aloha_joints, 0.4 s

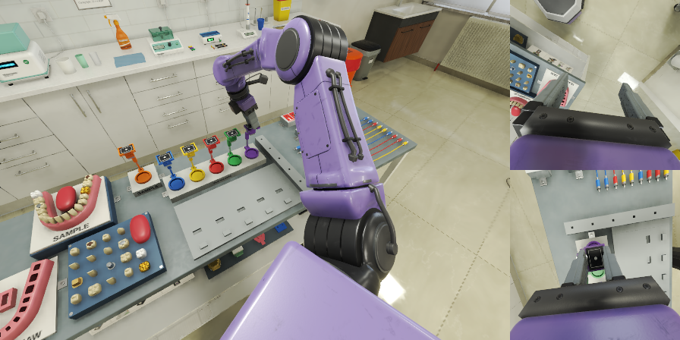R joints 139 32 -9 73 -18 -80 -56, 498 -574 181, -18 -28 -94, -93 37 7, 30. L joints 161 -17 -50 107 52 -89 -29, 380 447 343, 0 0 -100, 0 100 0, 94. Torso joints 826. Base. Head -53 48. Camera 98 -63 650, 40 -53 -75, -80 -61 0
[2.814, -0.289, -0.877, 1.870, 0.906, -1.549, -0.502, 1.00, 2.431, 0.566, -0.157, 1.267, -0.312, -1.389, -0.981, 0.32, 0.826, 0.000, 0.000, 0.000, -0.920, 0.845]

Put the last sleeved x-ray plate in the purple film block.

[2.814, -0.290, -0.876, 1.870, 0.906, -1.550, -0.501, 1.00, 2.468, 0.493, -0.215, 1.399, -0.440, -1.211, -0.904, 0.30, 0.826, 0.000, 0.000, 0.000, -0.919, 0.845]
